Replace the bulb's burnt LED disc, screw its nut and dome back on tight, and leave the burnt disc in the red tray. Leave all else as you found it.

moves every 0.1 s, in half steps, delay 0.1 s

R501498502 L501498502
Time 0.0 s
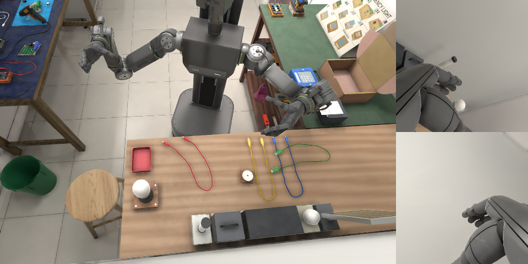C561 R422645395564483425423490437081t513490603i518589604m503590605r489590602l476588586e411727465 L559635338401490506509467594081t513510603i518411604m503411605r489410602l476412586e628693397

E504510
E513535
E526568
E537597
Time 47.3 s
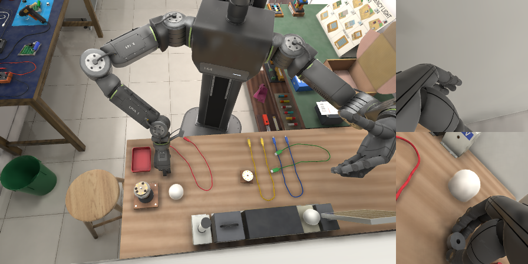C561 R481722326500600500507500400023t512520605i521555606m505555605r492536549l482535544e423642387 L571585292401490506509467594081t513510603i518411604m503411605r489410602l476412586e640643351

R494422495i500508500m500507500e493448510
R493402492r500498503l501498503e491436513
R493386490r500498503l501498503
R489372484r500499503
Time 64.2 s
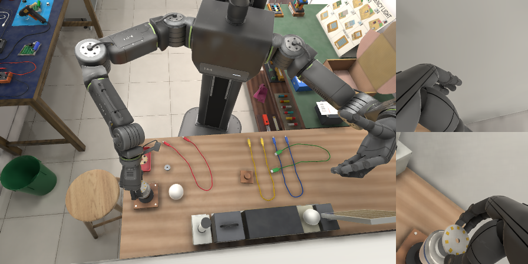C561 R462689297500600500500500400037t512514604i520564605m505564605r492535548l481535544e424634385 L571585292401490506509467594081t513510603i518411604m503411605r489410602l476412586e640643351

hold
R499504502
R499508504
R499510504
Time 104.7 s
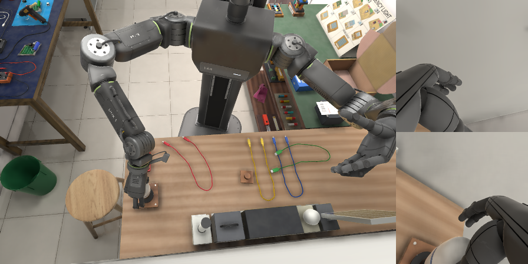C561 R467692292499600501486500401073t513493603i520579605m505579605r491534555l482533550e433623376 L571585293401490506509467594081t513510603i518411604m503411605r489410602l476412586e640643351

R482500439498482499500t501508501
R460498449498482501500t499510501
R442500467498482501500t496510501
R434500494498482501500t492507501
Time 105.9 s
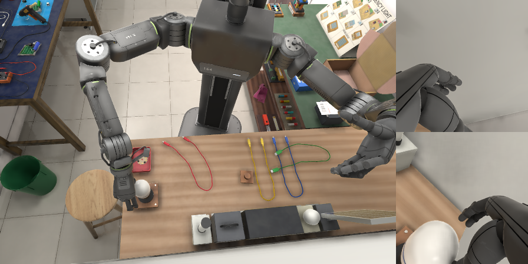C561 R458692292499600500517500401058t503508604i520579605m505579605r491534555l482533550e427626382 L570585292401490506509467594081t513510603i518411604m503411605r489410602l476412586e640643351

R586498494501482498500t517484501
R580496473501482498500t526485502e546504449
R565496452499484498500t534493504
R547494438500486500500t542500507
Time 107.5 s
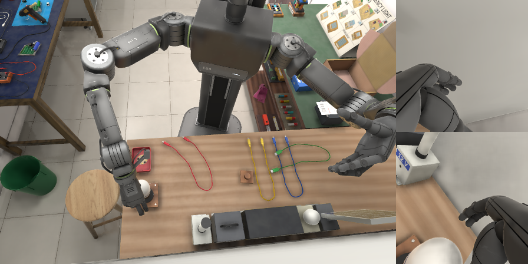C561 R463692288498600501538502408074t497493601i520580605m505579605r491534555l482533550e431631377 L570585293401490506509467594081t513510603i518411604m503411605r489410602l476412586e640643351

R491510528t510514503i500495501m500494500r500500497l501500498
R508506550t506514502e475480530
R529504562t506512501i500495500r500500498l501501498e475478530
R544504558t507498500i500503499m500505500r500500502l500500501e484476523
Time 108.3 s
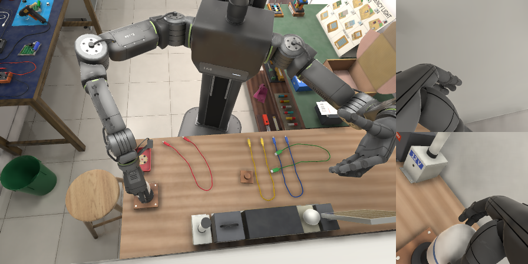C561 R465693298499600500536501407066t512500604i520578605m505579605r492534554l482533549e426628384 L570585293401490507510467594081t513510603i518411604m503411605r489410602l476412586e639643351

hold
Rt499501500
R501498504
R503496503
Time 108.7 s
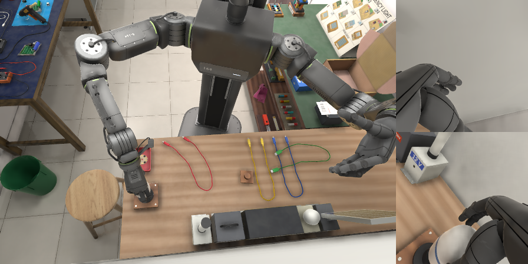C561 R465693298499600501535501406067t513499604i520579605m505579605r492534555l482533550e425628384 L570585293401490507510467594081t513510603i518411604m503411605r489410602l476412586e639643351

R494494502
R482496497
R478496496500484500500
R483498499500460500500t500501500i500499500m500499500
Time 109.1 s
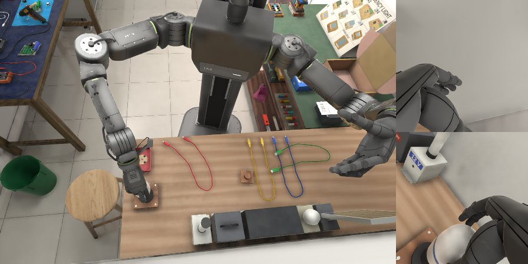C561 R463693298499600501537501407067t513500604i520579605m505579605r492534555l482533550e425628385 L570585293401490507510467594081t513510603i518411604m503411605r489410602l476412586e639643351

R492498500500454500500t500507500i500493500m500494500
R496500501499470498500t500512500i500488500m500488500
R501500502499490498500t500506500i500497500m500497500
R501500502500504500500t500513499i499494500m500495499r500500498l500500498
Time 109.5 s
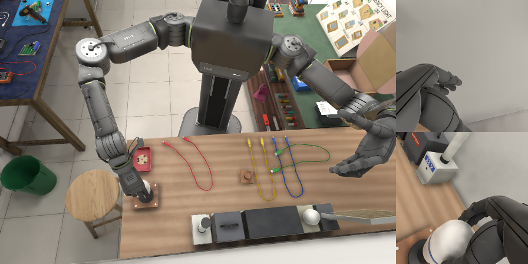C561 R462693297499600501553501415053t513507604i520572605m505572605r492534555l482533550e425632385 L570585292401490507510467594081t513510603i518411604m503411605r489410602l476412586e639643351

R501498504500520500500t501523497i499489499m500491498l501500498
R501498502500540500500t502527496i499487499m500488498r500500497
R501498502500558500500t503528494i499484498m500485497l501501498e509458495
R501498502500570500500i498484498r500500498
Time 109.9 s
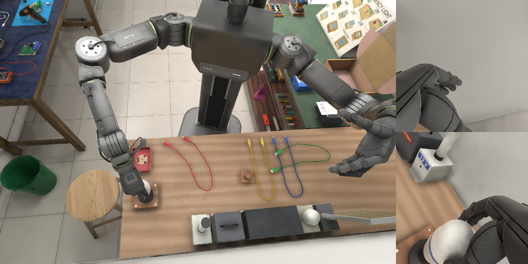C561 R462693297499600501542501409050t510509604i521571605m505571605r492534553l482533548e425631385 L570585293401490507510467594081t513510603i518411604m503411605r489410602l476412586e639643351

R499498502500574500500t506528494r500500498l500500498
R498498501498576501500t511528494r500500498l500500498
R494498500498578501500t516528495m498484497r500500498
R494498500498578501500t522525496i496489499m496487498r500500498l500501498
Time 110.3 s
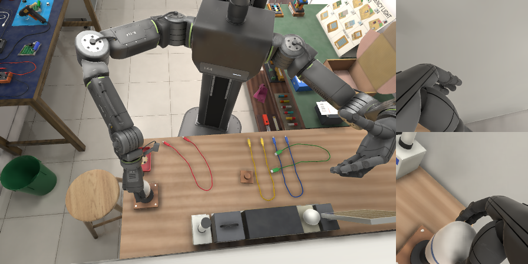C561 R464693298500600501506502400047t499510603i523568605m508572605r492534550l482533545e427625383 L570585292401490506510467594081t513510603i518411604m503411605r489410602l476412586e639643351

R492498500500580500500t524519499i495493500m495489499r500501498
R490498501500582500500t523514501i494496500m494491499e535488465
R490496503500570500500t523509502i493498500m496493499r500501499l500501499e532492468
R488498503501550502500t524505503i493500500m497494500r500501499e526490476
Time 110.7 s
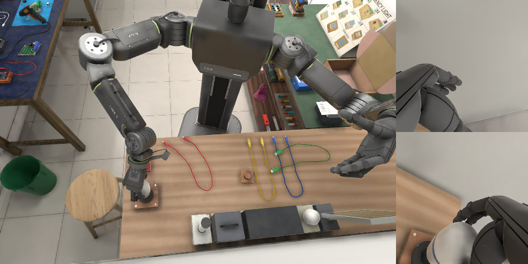C561 R464693297501600501469501405044t492513601i526565605m507573605r492535548l482534544e430623380 L570585292401490506510467594081t513510603i518411604m503411605r489410602l476412586e639643351

Rt523502503i494500500m498495500r500501500e516496485
Rt521501503m499497500r500500501l500499501
Rt518500503i497498500m500499500r500500502l501499502
R507498502t518504501i497495499m499497499r500500502l501499502
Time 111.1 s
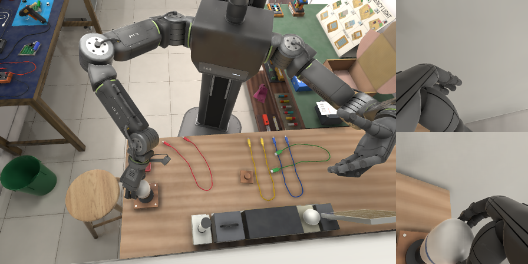C561 R461693298500600501454501411045t499512603i521570606m505569605r492535548l482534544e432622378 L569585293401490507510467594081t513510603i518411604m503411605r489410602l476412586e639643351

Rt513505501i498496499m500498499l500500501
R507496502t504501501i499499500m500499500r500500499l500500499
Rt500499500i500501500m500501500
R507494502t501498500i500502500m500502500l500500499
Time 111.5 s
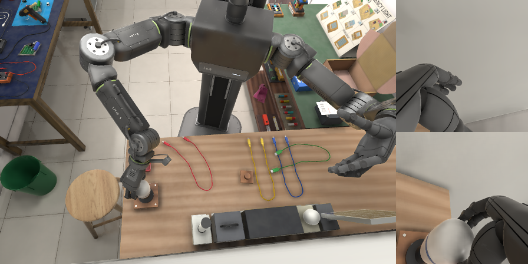C561 R461693297500600501453501411045t497513602i521571605m505569605r492535549l482534544e432622378 L569585293401490507510467594081t513510603i518411604m503411605r489410602l476412586e639643351

R507492502t502497500i500502500m500503500
Rt503497500i500502500m500503500
R502496501t505491501i500506500m501506500r500500501l500500501
Rt511488502i499507500m501508500r500499504l500499503
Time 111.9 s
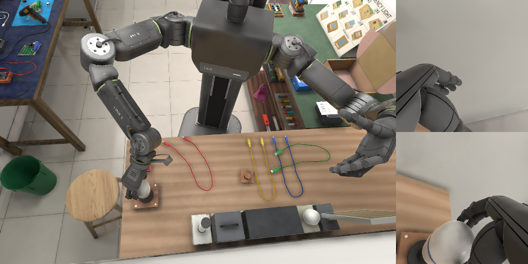C561 R463692297500600501453501412052t498509602i521574605m504573605r492535549l482534544e433622377 L570585293401490507510467594081t513510603i518411604m503411605r489410602l476412586e639643351

Rt511491502i499504500m501505500
Rt508497501r500500503
Rt505500500r500500503l500500501
R499484502t503495500i500505500m500505500r500500502l501500501
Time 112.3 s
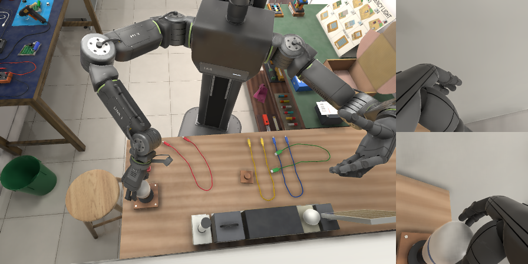C561 R462692297500600501453501412067t510499604i520579605m505579605r492534553l482533547e433622377 L570585292401490507510467594081t513510603i518411604m503411605r489410602l476412586e639643351

R499460502t502496500i500503500m499500500l501500501
R498432509498498501500t501496500i500504500m500504500r500500501l500500501
R497414520494494502500t501494499i500506499m500508500l500500501
R494414537488486503500i500506499l500500501
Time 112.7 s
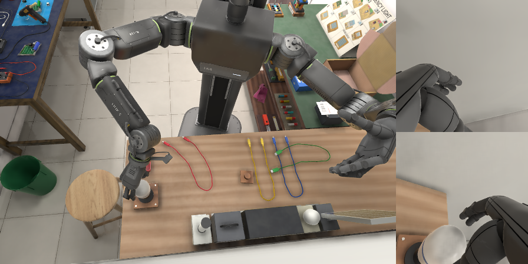C561 R462684298500600500454500411080t512493604i520586605m505585605r492534555l482533548e431618380 L570585292401490507510467594081t513510603i518411604m503411605r489410602l476412586e639643351

R491428555480478504500l500500501
R488444566476472505500l500500501e441488584
R487454575473468506500l500500501e439500595
R488460579471466507500e439510604
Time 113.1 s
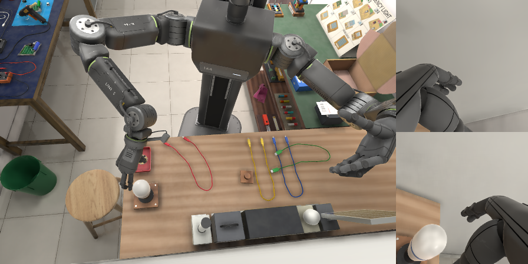C561 R461674305498599490464490407081t513490603i520589604m505590605r492534555l482533549e425616389 L570585293401490507510467594081t513510603i518411604m503411605r489410602l476412586e639643351

R488462581471464507500
R488462581471464507500
R486462581473464506500
R487464577473468506500
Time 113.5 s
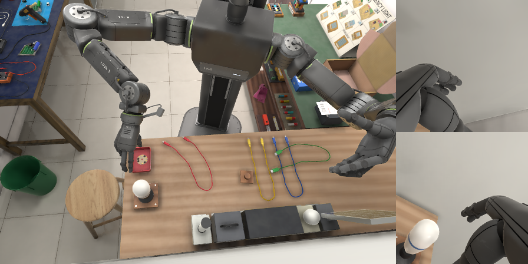C561 R459667319498596471486471405081t513489603i520589604m505590605r492534555l482533550e413620411 L570585293401490507510467594081t513510603i518411604m503411605r489410602l476412586e639643351

R489468568476472505500
R492476550483480505500
R496486528490488503500
hold
